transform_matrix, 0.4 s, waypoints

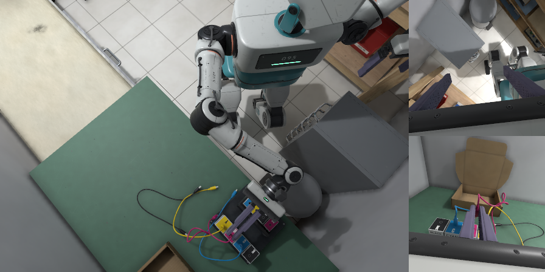R 673 -257 158, 61 -74 -27, -77 -64 0, 10. L 226 297 245, 0 0 -100, 0 -100 0, 128. Base. Camera 582 -334 1038, -25 3 -97, 12 99 0
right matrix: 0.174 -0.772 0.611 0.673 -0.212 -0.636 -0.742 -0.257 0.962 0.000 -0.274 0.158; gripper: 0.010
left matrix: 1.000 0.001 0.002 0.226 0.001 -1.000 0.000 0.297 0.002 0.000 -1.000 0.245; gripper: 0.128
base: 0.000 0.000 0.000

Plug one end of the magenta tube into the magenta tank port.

right matrix: 0.161 -0.770 0.617 0.681 -0.193 -0.637 -0.746 -0.251 0.968 0.001 -0.252 0.130; gripper: 0.000
left matrix: 1.000 0.001 0.001 0.226 0.001 -1.000 -0.001 0.297 0.001 0.001 -1.000 0.245
